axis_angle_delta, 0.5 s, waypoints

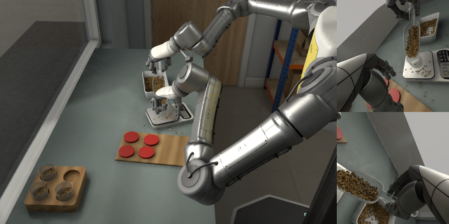R 681 -147 173, 21 -37 -90, 89 45 2, 15, tips 16 35 134, 26 66 135, 7 66 135, -11 47 60. L 558 62 123, 0 0 -100, -97 23 0, 66, tips 12 -10 134, 26 -92 136, 7 -92 135, -11 -44 71. Base. Camera 210 951 863, 29 -74 -61, -93 -36 0

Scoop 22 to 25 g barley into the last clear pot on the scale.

right position: -0.4 0.8 0.9; rotation: -0.90 -0.43 -0.02 5.3; gripper: 0.0; thumb: -0.3 2.3 -0.8; index: -0.2 -1.2 -0.4; middle: 0.0 -0.8 -0.3; ring: 0.0 -0.1 0.0
left position: 0.0 0.0 0.0; gripper: 6.6; thumb: 0.0 0.0 0.0; index: 0.0 0.0 0.0; middle: 0.0 0.0 0.0; ring: 0.0 0.0 0.0
base: 0.0 0.0 0.0
